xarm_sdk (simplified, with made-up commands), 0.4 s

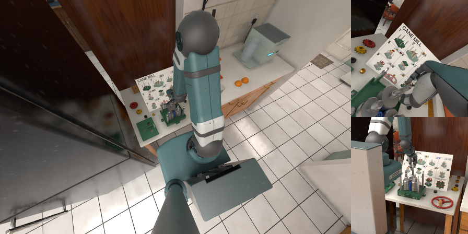R 465 11 212, 4 -3 -100, 100 3 4, 23, tips 15 20 124, 15 73 125, 6 43 71. Base. Camera -2 151 929, 41 -15 -90, -35 -94 0
arm.set_servo_cartesian([465.4, 11.2, 211.7, 177.7, 1.9, 91.9])
arm.set_gripper_position(202)
arm.move_thumb(15.4, 20.0, 123.9)
arm.move_index(15.5, 72.8, 125.1)
arm.move_middle(6.2, 42.9, 70.6)
base.move(0.0, 0.0, 0.0)

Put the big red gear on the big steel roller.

arm.set_servo_cartesian([465.0, 10.3, 224.6, 177.7, 1.9, 91.9])
arm.set_gripper_position(204)
arm.move_thumb(15.5, 19.7, 124.1)
arm.move_index(15.3, 73.2, 125.3)
arm.move_middle(6.2, 43.3, 74.3)
